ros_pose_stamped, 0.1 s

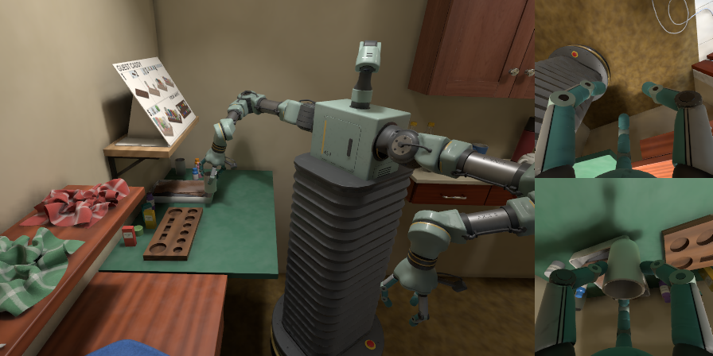R 371 -482 938, 17 -28 -94, 98 11 14, 52, tips 0 -34 146, 29 17 146, -30 17 146. L 245 416 905, 0 0 -100, 50 87 0, 60, tips 0 38 146, 33 -19 146, -33 -19 146. Base. Camera 857 648 1511, -52 -74 -43, -82 57 4
right_pose: {position: {x: 0.3710, y: -0.4817, z: 0.9377}, orientation: {x: 0.666, y: 0.727, z: -0.049, w: 0.159}}
right_gripper: {position: 0.0518}
right_thumb: {thumb_x: 0.0000, thumb_y: -0.0338, thumb_z: 0.1465}
right_index: {index_x: 0.0290, index_y: 0.0168, index_z: 0.1463}
right_middle: {middle_x: -0.0298, middle_y: 0.0172, middle_z: 0.1463}
left_pose: {position: {x: 0.2450, y: 0.4156, z: 0.9047}, orientation: {x: -0.257, y: -0.966, z: 0.000, w: 0.001}}
left_gripper: {position: 0.0599}
left_thumb: {thumb_x: 0.0000, thumb_y: 0.0378, thumb_z: 0.1465}
left_index: {index_x: 0.0328, index_y: -0.0188, index_z: 0.1465}
left_middle: {middle_x: -0.0331, middle_y: -0.0191, middle_z: 0.1465}
base: {forward: 0.0000, left: 0.0000, turn_left: 0.000}

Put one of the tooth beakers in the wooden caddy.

right_pose: {position: {x: 0.4092, y: -0.4304, z: 0.9343}, orientation: {x: 0.650, y: 0.742, z: -0.046, w: 0.160}}
right_gripper: {position: 0.0367}
right_thumb: {thumb_x: 0.0000, thumb_y: -0.0246, thumb_z: 0.1441}
right_index: {index_x: 0.0173, index_y: 0.0097, index_z: 0.1422}
right_middle: {middle_x: -0.0187, middle_y: 0.0108, middle_z: 0.1430}
left_pose: {position: {x: 0.2447, y: 0.4156, z: 0.9048}, orientation: {x: -0.257, y: -0.966, z: 0.001, w: 0.000}}
left_gripper: {position: 0.0598}
left_thumb: {thumb_x: 0.0000, thumb_y: 0.0379, thumb_z: 0.1464}
left_index: {index_x: 0.0328, index_y: -0.0189, index_z: 0.1464}
left_middle: {middle_x: -0.0332, middle_y: -0.0192, middle_z: 0.1464}
